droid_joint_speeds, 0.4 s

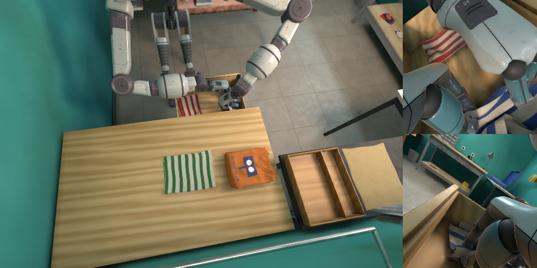R joints 83 17 -97 106 44 -27 8, 432 307 695, 1 34 -94, 0 94 34, 1, tips 20 41 153, 30 62 155, 6 63 155. L joints 111 64 -116 112 86 -49 -44, 542 310 696, -1 35 -94, 0 94 35, 0, tips 21 -42 154, 30 -62 155, 6 -61 154. Torso joints 415. Base. Camera 1107 -4 1814, -32 8 -94, 16 99 3

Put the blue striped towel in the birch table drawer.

[-0.01, 0.12, -0.03, 0.05, 0.02, 0.11, -0.06, 1.00, 0.000, 0.000, 0.000, 0.000, 0.000, 0.000, 0.000, 0.000, 0.000, -0.04, -0.11, 0.01, 0.03, -0.16, -0.02, 0.22, 1.00, 0.000, 0.000, 0.000, 0.000, 0.000, 0.000, 0.000, 0.000, 0.000, 0.000, 0.000, 0.000, 0.000]
